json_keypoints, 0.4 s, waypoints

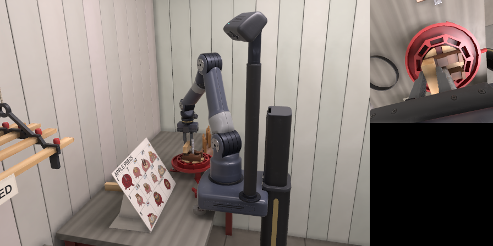R 310 -274 168, 0 0 -100, -100 0 0, 24. Base. Camera -123 1315 817, 26 -92 -31, -96 -26 -3
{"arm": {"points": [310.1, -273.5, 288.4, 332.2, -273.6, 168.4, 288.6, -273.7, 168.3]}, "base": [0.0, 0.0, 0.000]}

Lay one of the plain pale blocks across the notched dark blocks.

{"arm": {"points": [307.9, -273.9, 284.0, 323.7, -274.0, 164.0, 292.1, -274.2, 164.1]}, "base": [0.1, 0.1, 0.000]}
